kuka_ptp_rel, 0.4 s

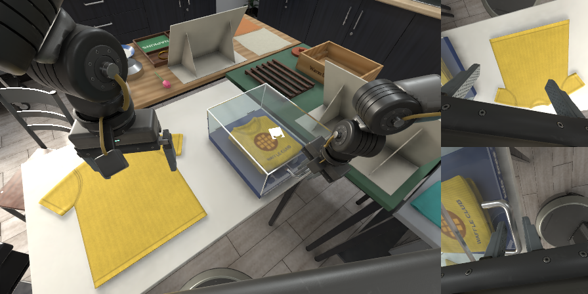R joints 105 54 -124 137 -60 -21 49, 404 -310 98, 22 10 -97, -87 -43 -24, 27. L joints 132 18 -101 135 -62 29 -149, 346 110 303, 0 0 -100, 0 100 0, 110. Torso joints 734. Base. Head -8 52. Camera 125 -11 623, 61 -8 -79, -14 -99 0

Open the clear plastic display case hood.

R: PTP_REL {A1 -0.11, A2 -0.18, A3 0.00, A4 0.08, A5 -0.01, A6 -0.12, A7 0.22}
R: GRIP(20.9)
